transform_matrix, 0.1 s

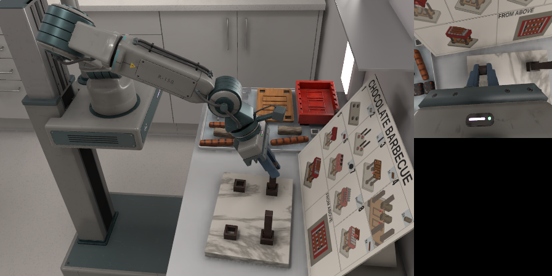R 564 -343 977, 50 -4 -87, -8 -100 0, 15. Base. Camera 521 -1031 1637, -12 76 -63, 99 12 -5
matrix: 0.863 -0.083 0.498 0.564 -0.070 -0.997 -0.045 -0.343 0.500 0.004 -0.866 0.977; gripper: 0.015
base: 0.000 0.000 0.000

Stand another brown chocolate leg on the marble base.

matrix: 0.863 -0.082 0.499 0.564 -0.070 -0.997 -0.043 -0.343 0.500 0.002 -0.866 0.973; gripper: 0.000
